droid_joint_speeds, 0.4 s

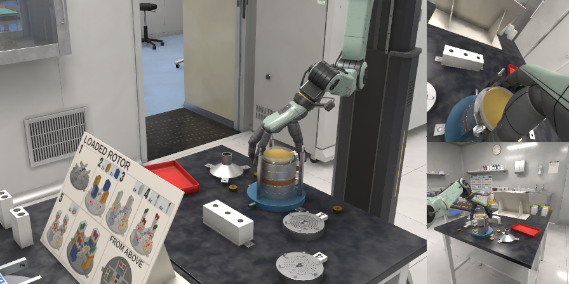R joints -14 3 106 -28 -84 54, 572 35 128, 4 4 -100, 74 -68 0, 115, tips 20 -11 148, 27 124 149, 5 125 150, -16 126 145. Torso joints 773. Base. Camera 1739 798 749, -70 -61 -38, -66 76 0

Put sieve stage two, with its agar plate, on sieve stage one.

[0.00, 0.00, 0.00, 0.00, 0.00, 0.00, 0.13, 0.001, 0.019, 0.001, 0.002, -0.001, 0.000, 0.000, -0.021, 0.000, -0.002, -0.027, 0.000, 0.000, 0.000, 0.000, 0.000]
